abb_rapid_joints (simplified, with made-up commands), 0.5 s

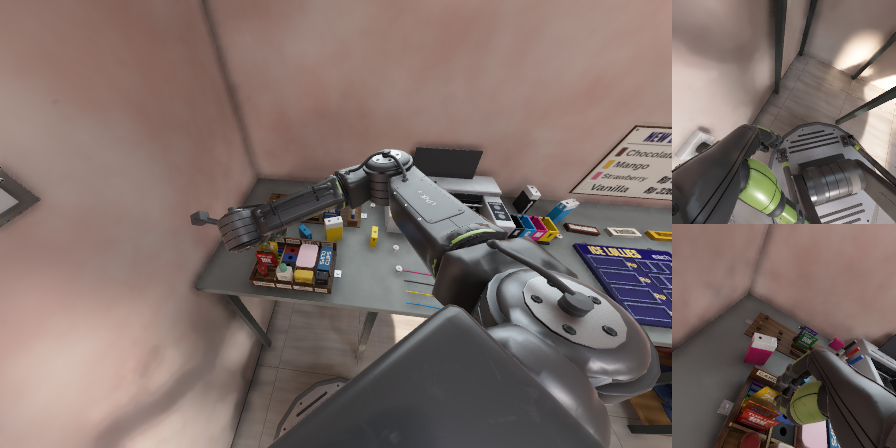R joints 80 23 -97 102 43 -100 128, 512 -91 923, 13 7 -99, 71 -71 5, 0, tips 15 41 124, 24 52 125, 6 54 125, -10 43 55, -22 41 51. L joints -44 12 5 107 42 -56 7, 110 187 631, -40 -54 -74, -85 -8 52, 96, tips 15 12 123, 21 -106 124, 4 -106 125, -13 -107 122, -28 -104 102. Torso joints 449. Base. Head -33 48. Camera 87 -42 1417, 56 -36 -74, -54 -84 0
T_ROB_R: MoveAbsJ [80.3,22.7,-96.7,102.2,42.6,-99.7,127.9], v10, fine, tool0;
T_ROB_R: g_MoveTo 0.0;
T_ROB_R: Set_thumb [14.8,40.7,123.7];
T_ROB_R: Set_index [23.9,52.3,124.9];
T_ROB_R: Set_middle [5.9,54.1,124.8];
T_ROB_R: Set_ring [-9.9,43.4,55.5];
T_ROB_R: Set_little [-21.7,41.5,50.7];
T_ROB_L: MoveAbsJ [-43.9,12.2,4.7,107.0,41.6,-55.6,7.1], v10, fine, tool0;
T_ROB_L: g_MoveTo 96.0;
T_ROB_L: Set_thumb [15.0,12.0,123.1];
T_ROB_L: Set_index [21.1,-105.7,124.2];
T_ROB_L: Set_middle [4.0,-106.2,125.3];
T_ROB_L: Set_ring [-12.6,-106.9,121.5];
T_ROB_L: Set_little [-28.2,-104.4,102.2];
Set_torso [449.3];
Set_base [0.0,0.0,0.0];
Set_head [-32.7,47.8];

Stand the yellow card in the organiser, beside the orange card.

T_ROB_R: MoveAbsJ [79.8,21.0,-97.3,99.6,43.3,-100.5,126.3], v30, fine, tool0;
T_ROB_R: Set_thumb [15.9,50.2,120.1];
T_ROB_R: Set_index [22.6,47.3,123.0];
T_ROB_R: Set_middle [6.3,50.5,122.7];
T_ROB_R: Set_ring [-10.1,43.7,55.3];
T_ROB_R: Set_little [-21.3,41.5,50.7];
